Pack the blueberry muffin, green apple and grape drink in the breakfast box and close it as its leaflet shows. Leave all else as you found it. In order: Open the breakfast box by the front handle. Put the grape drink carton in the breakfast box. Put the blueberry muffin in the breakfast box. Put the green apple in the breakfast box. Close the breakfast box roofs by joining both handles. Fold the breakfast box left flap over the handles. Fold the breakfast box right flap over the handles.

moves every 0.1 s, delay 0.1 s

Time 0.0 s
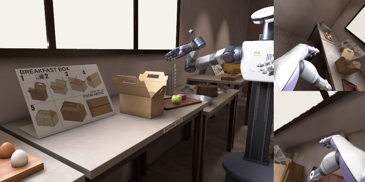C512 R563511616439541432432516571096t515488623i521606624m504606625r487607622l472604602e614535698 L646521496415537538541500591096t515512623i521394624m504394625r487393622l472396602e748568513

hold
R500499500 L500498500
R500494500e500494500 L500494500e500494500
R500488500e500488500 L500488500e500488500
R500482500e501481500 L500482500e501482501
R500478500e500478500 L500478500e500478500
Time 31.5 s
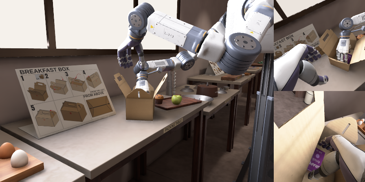C512 R514569515517599496488498401089t515495624i521599626m504598626r487599621l472599605e575517585 L499518466520594529567508426059t515490625i521416626m504416625r488415622l473413609e575506406

R500441500
R500440502
R503444508501501501500
R510456523501502505500
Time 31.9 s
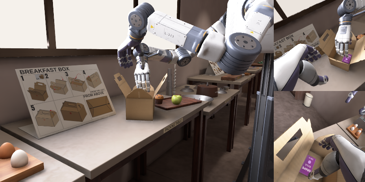C512 R515545515516599496487498401089t515495624i521599626m504598626r487599621l472599605e571511590 L499518466520594529567508426059t515490625i521416626m504416625r488415622l473413609e575506406

R517472540502503510500
R522487552502504512500
R524494556502505514500
R524499556502505514500
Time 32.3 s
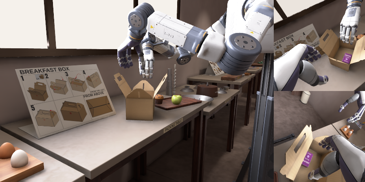C512 R521535531502600498483499401089t515495624i521599626m504598626r487599621l472599605e581513609 L499518466520594529567509426059t515490625i521416626m504416625r488415622l473413609e575506406

R524502555502505514500
R523508553502505513500
R522517551502505513500
R520529546502504512500
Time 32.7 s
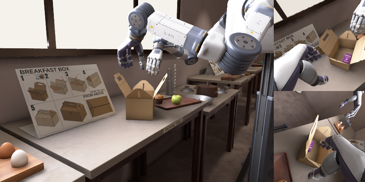C512 R529536553483599501476497403089t515495624i521599626m504598626r487599621l472599605e602513629 L499518465520594529567509426059t515490625i521416626m504416625r488415622l473413609e575506406

R518539540502503510500
R514547533502503508500
R511550528502502507500
R509545522501502506500
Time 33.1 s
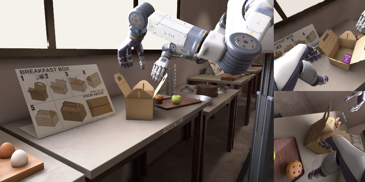C512 R535552568470595505472496404089t515495624i521599626m504598626r487599621l472599605e622513637 L499518466520594529567509426059t515490625i521416626m504416625r488415622l473413609e575506406

R508535517501501505500
R504519509
R502507503
R500501500
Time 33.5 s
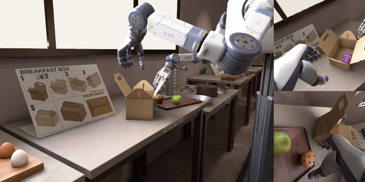C512 R538564574464593506471495404089t515495624i521599626m504598626r487599621l472599605e628513638 L499518466520594529567508426059t515490625i521416626m504416625r488415622l473413609e575506406

hold
hold
R503509498t500503501r501496500l500497501
R506517496t500514502i500494501m500497500
